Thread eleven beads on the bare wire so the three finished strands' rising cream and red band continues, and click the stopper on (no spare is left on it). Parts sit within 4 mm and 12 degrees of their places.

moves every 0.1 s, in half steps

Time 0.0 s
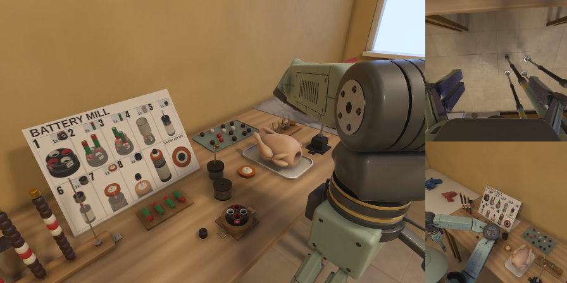C530 R531580288500600500579500561120e544543374

hold
B503503501
B511509502
B521518505
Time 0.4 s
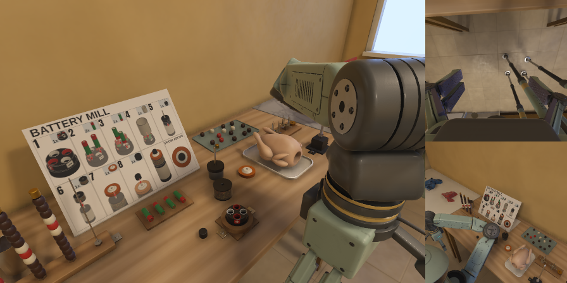C530 R528580288500600500579500562120e542543374

B531527507
B539534509
B542538509
B542538510
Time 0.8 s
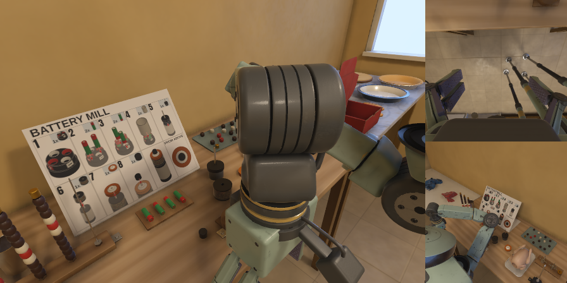C530 R507580289500600500577500564120e521543375

B541536509
B535531508
B526523506
B516514504
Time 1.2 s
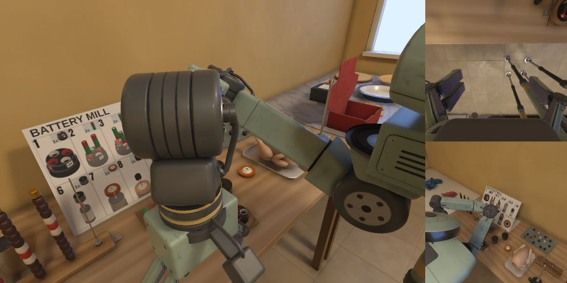C530 R489580289500600500576500565120e499543376

hold
hold
hold
hold
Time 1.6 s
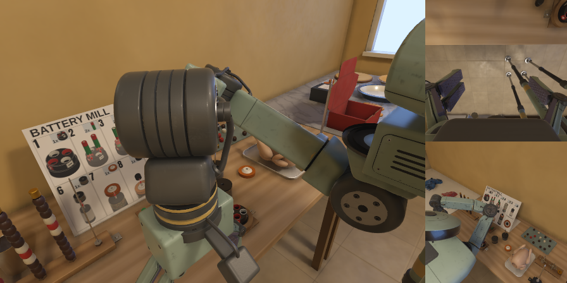C530 R489580289500600500576500565120e497543376

hold
hold
hold
R499500512500500500460
R499500530500500500460
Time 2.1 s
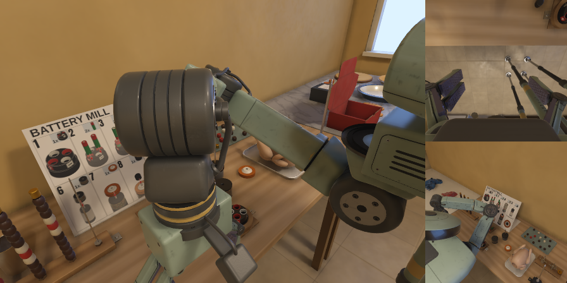C530 R488580291500600500576500565117e497543377

R500498558500502500460
R499498583500502500460
R499496603500504500460e576506586
R500496613500504500460e592502588
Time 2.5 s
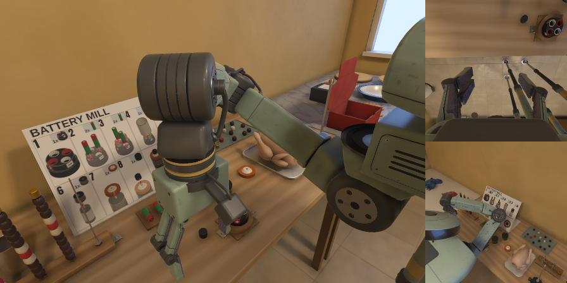C530 R488580309500600500577501564084e506547390

R501496619502504500460e608494585
R499498617502502498460e611494572
R499498615502502500460e616490562
R499496617500504500466e620490551
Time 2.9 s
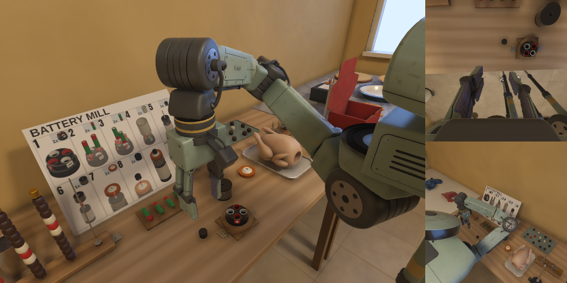C530 R489579333500600500578500562048e529546405

R501498617e609502542
R499498615502502500500e602498529
R499498615502502500500e593502522
R499498617502504500500e592494512
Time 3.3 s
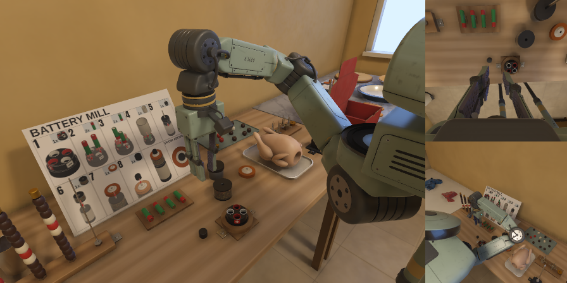C530 R489579357500600499579501561027e552546412

R499498617502504500500e581498509
R499498615502504500500e576486500
R499502615e560496499
R499504615502504500500e547508503
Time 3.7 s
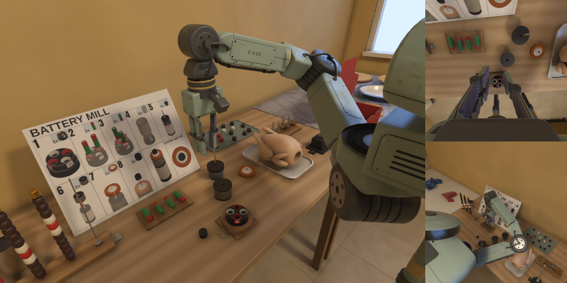C530 R489579381500600499581500559027e568546413

R499506615e542498497
R498510613502504500500e536496496
R499516615e524510501
R496520613e511522507
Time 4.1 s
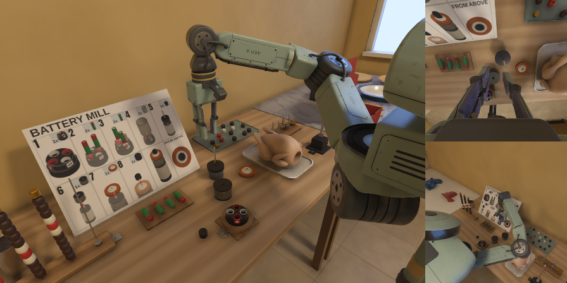C530 R490581405500600499582500557027e575547413

R496526613502502500500e510506501
R498528613502504500500e508494497
R498530613502504502500e500504502
R496532611502504502500e491518507
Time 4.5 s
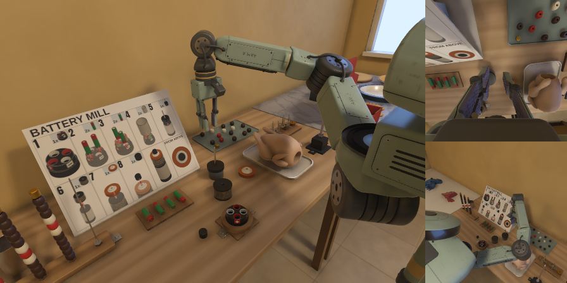C530 R490587428500600499583500555027e576548413

R494538611
R496538607502504500500
R495538601
R496536589
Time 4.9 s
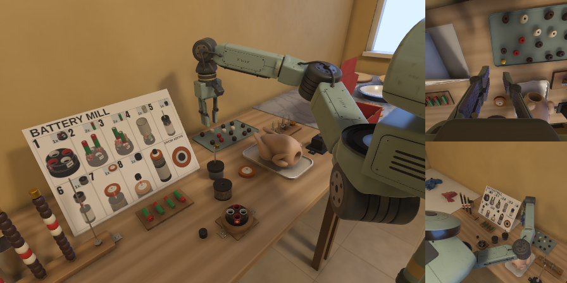C530 R490594450500600499585500553027e572553415

R496530571502502502500
R495522549
R495512527
R495506513
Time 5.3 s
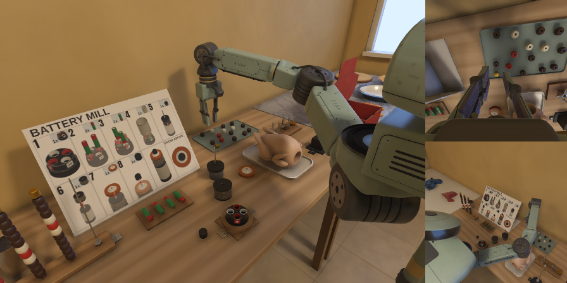C530 R490598459500600499585501553027e567556416

R496502504502500500500
R498500502
hold
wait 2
R500510500
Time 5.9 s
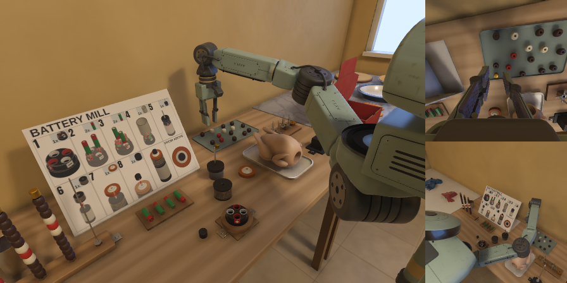C530 R490598460500600500585500553027e567556416

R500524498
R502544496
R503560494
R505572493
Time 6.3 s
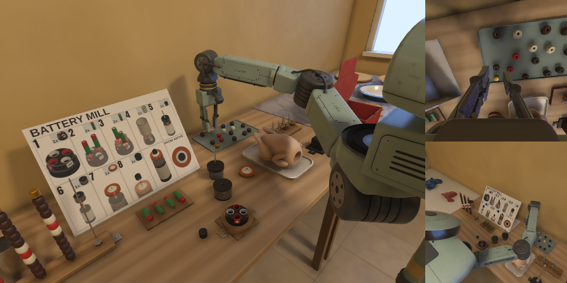C530 R490606459500600500585500552027e569560417

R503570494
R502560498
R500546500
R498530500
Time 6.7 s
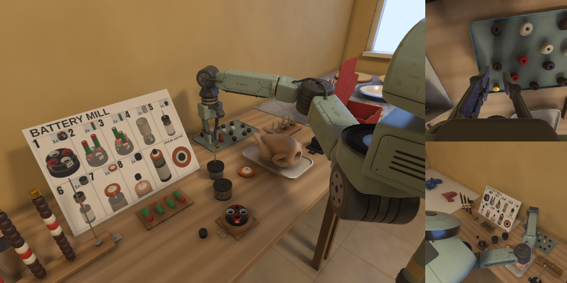C530 R490619458500600500585500552027e571566418

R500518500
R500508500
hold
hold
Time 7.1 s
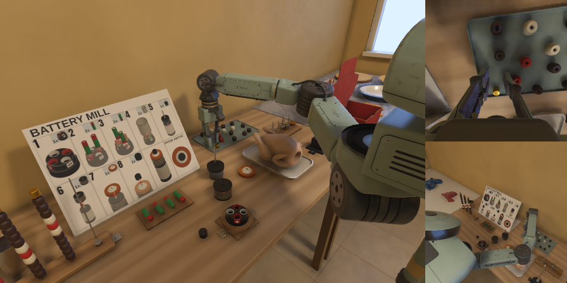C530 R490621458500600500585500553027e571568418

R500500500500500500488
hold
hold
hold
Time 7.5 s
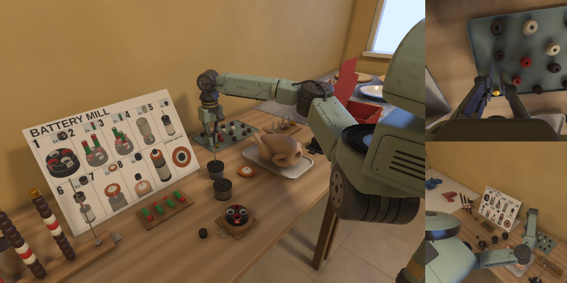C530 R490621458500600500585500553015e571568418

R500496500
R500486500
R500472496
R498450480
